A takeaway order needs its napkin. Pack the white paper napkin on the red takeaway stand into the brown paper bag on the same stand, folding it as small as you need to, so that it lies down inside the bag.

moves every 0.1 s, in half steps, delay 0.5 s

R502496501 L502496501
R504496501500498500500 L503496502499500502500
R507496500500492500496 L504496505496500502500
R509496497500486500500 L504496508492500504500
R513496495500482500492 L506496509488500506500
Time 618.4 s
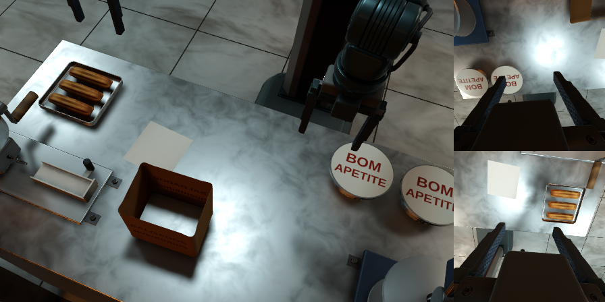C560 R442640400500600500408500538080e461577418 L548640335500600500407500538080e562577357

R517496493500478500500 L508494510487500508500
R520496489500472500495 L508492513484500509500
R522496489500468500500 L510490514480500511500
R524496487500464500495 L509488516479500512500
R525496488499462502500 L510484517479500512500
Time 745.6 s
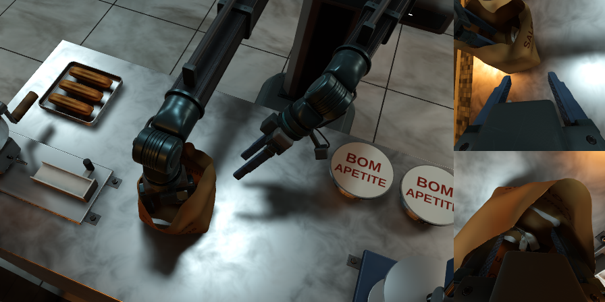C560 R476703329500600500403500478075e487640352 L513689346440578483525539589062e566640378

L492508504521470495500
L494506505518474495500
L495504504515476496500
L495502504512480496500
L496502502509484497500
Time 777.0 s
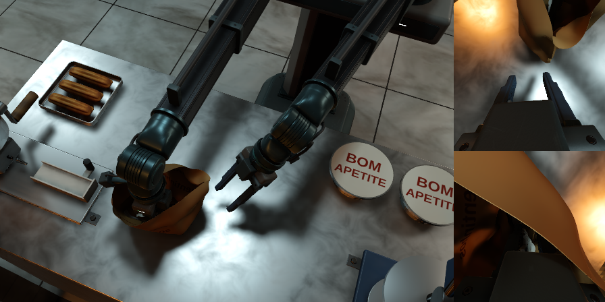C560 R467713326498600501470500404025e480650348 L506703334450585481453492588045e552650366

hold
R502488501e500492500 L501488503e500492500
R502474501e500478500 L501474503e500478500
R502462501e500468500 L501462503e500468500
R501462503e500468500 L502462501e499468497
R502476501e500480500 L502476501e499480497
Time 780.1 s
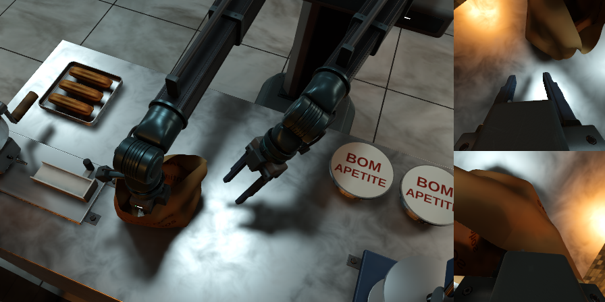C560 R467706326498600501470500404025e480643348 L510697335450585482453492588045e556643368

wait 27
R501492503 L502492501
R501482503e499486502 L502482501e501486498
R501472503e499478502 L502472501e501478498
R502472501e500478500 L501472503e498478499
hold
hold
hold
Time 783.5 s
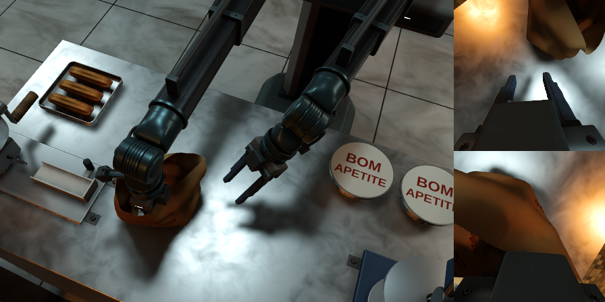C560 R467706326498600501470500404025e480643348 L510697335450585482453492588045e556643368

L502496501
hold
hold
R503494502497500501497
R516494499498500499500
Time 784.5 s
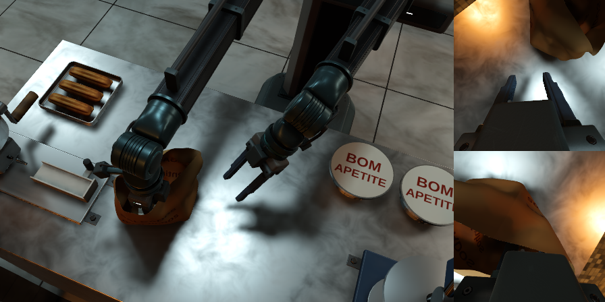C560 R467702326498600500470499404025e480639349 L510693335450585482453492588045e556639368

R522496472
R523496470
R522496472
R520496470
R522496472
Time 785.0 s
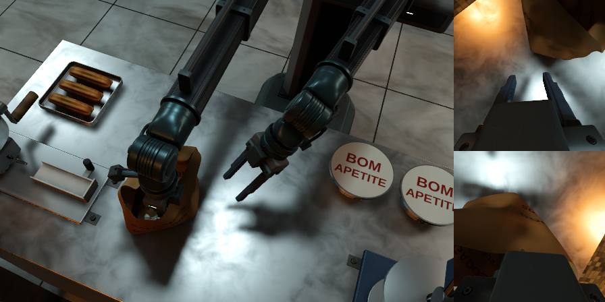C560 R475702323499600500470499404022e486639347 L510693335450585482453492588045e556639368

R521496473
R508496491
R495496511
R485496529
R482496534
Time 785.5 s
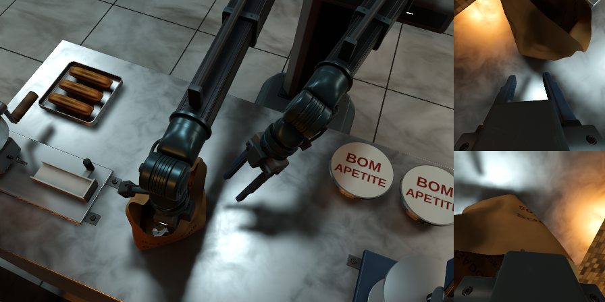C560 R480702315499600500470500404019e491639339 L510693335450585482453492588045e556639368

R481496535
R482496534
R484496530
R489496524
R495496514
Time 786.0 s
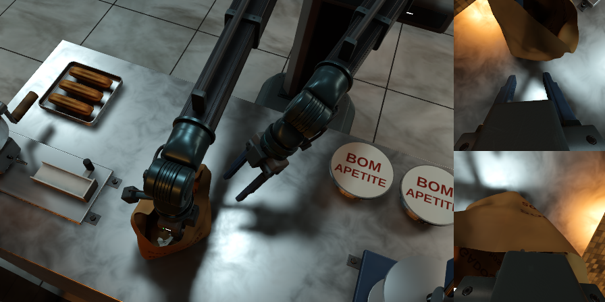C560 R481702314499600500470500404019e492639338 L510693335450585482453492588045e556639368

hold
hold
hold
hold
hold
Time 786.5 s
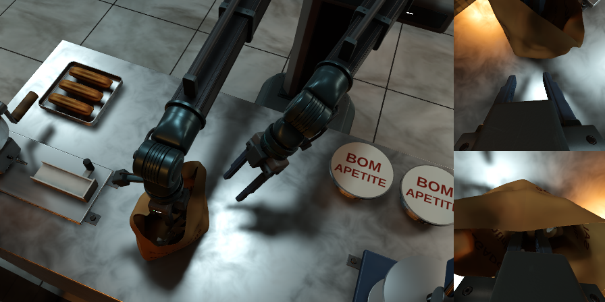C560 R477702322500600499470499404019e488639346 L510693335450585482453492588045e556639368

hold
hold
hold
hold
hold
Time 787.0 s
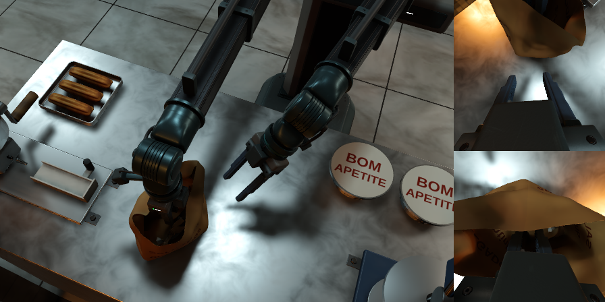C560 R476702323499600500470499404019e488639346 L510693335450585482453492588045e556639368

hold
hold
R499496502
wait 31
R506496516500506500500 L514494507498500503500
R510496531500512500500 L529490515
R514494539500514500500 L545488526498500506500
R513494538500516500497 L553484532497500508500
R511496537501516498500 L562484533496500509500
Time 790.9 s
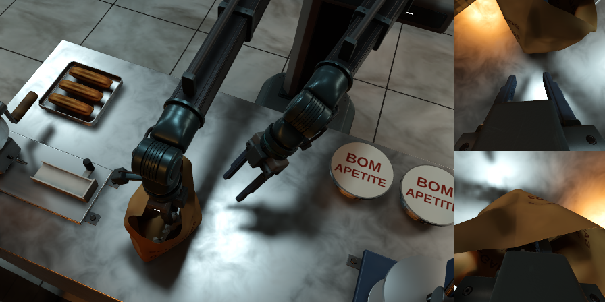C560 R476702322499600500470499404019e487639346 L510693335450585482453492588045e556639368

R513496534501516498500 L564484534498500511500
R520496516500514500500 L562484533498500511500
R528496498500514500500 L561484532496500509500
R531496487500514500500 L549488527497500508500
R532496486500514500500 L534490521
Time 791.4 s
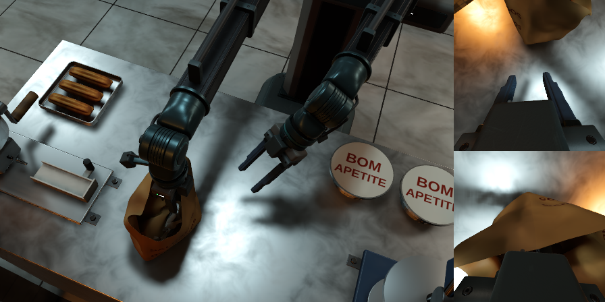C560 R479702330500600500460500408019e490639353 L519691340446582480453491588045e565639373

R531496487500514500500 L518494510499500502500
R531496487500514500500
R531496487500514500500
R531496487500514500500 L501496503
R531496487498514499500 L501496503
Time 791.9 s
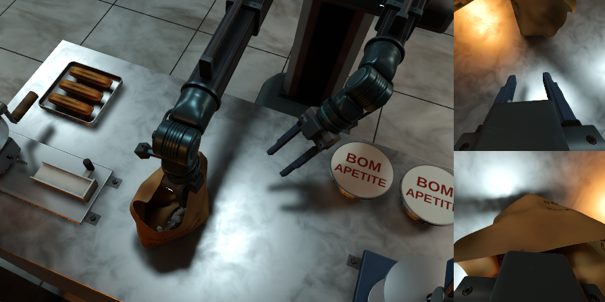C560 R485702331500600500448500415016e494639355 L534688348440577478454489588045e583639384

R528496488498514499500
R508496491500510500500
R486496495500506500500
R467496494500506500500
R460496492500508500500
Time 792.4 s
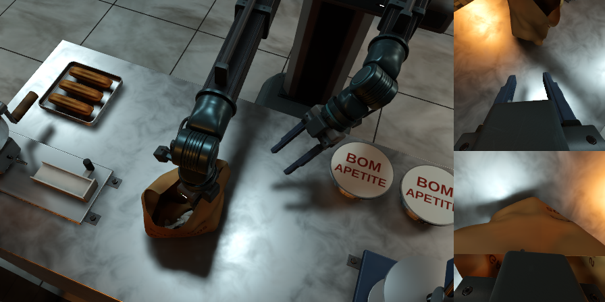C560 R493702328500600500437500422016e501639352 L535688349440576478454490588045e585639385

R456496489500508500500
R456496489500508500500
R461496493
R472496495499504502500
R487496498
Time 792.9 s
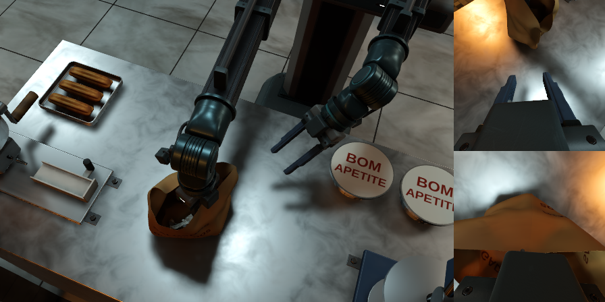C560 R491702325500600500431500428016e501639349 L535688349440576478454490588045e585639385

hold
R501496503500500500500
hold
hold
hold
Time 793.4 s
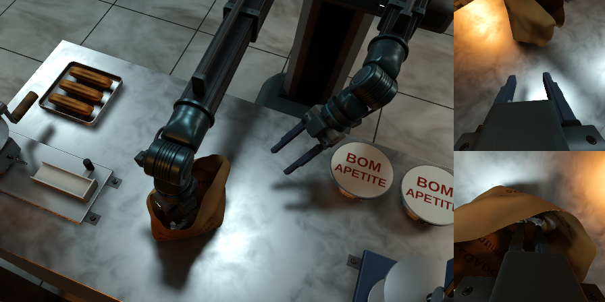C560 R481702322500600500427500431016e492639346 L535688349440576478454490588045e585639385

hold
hold
hold
hold
hold
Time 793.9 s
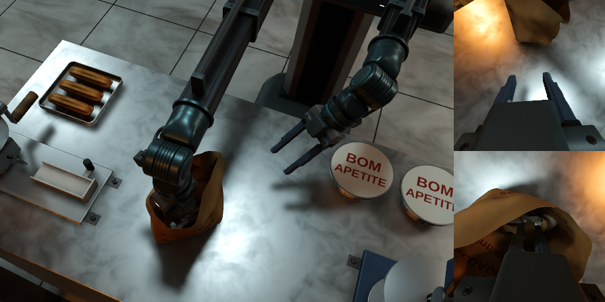C560 R481702323500600500427500431016e491639346 L535688349440576478454490588045e585639385

hold
hold
hold
hold
hold
